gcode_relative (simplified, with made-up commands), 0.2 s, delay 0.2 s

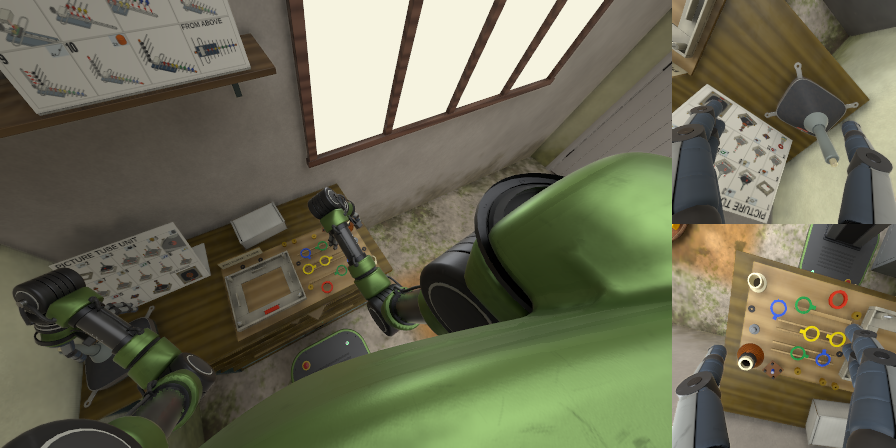R 461 -252 1054, -14 -5 -99, -35 94 0, 126, tips 0 -75 146, 12 74 147, -12 74 147. L 445 525 1105, 5 5 -100, -59 81 1, 126, tips 0 75 145, 12 -74 147, -12 -74 147. Base. Camera 96 -32 1808, 47 -23 -85, -43 -90 0

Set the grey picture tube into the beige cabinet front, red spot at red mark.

T1 G91 G1 X0.0 Y1.7 Z0.4
T2 G91 G1 X0.0 Y1.8 Z-0.8
M100 (base) 0.0 5.9 0.0
